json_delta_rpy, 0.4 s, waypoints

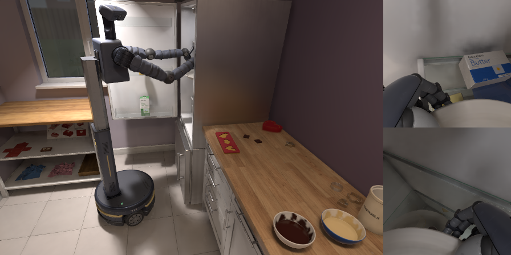R 790 -220 311, 66 29 -70, -1 -92 -39, 62, tips 16 -9 124, 20 67 122, 3 69 122, -12 49 117, -25 51 105. L 846 129 311, 54 -47 -70, -27 -88 39, 64, tips 15 12 123, 21 -68 125, 4 -68 125, -12 -50 118, -25 -50 106. Base. Camera -310 -1635 764, 47 76 -45, 85 -52 2

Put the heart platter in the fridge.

{"right": {"position": {"x": -7.5, "y": -1.0, "z": 0.4}, "thumb": {"thumb_x": 0.5, "thumb_y": -0.7, "thumb_z": -0.6}, "index": {"index_x": 0.5, "index_y": -0.1, "index_z": 1.0}, "middle": {"middle_x": 0.5, "middle_y": -0.6, "middle_z": 1.0}, "ring": {"ring_x": 0.0, "ring_y": 1.8, "ring_z": 1.7}, "little": {"little_x": 0.8, "little_y": -0.2, "little_z": 0.4}}, "left": {"position": {"x": -6.4, "y": 4.2, "z": 1.0}, "rotation": {"roll": -0.1, "pitch": 0.2, "yaw": 0.0}, "thumb": {"thumb_x": 0.0, "thumb_y": -0.4, "thumb_z": 0.0}, "index": {"index_x": 0.0, "index_y": 0.1, "index_z": 0.0}, "middle": {"middle_x": 0.5, "middle_y": 0.1, "middle_z": -0.5}, "ring": {"ring_x": 0.0, "ring_y": 0.1, "ring_z": 0.0}}, "base": {"forward": 0.2, "left": 0.0, "turn_left": 0.0}}
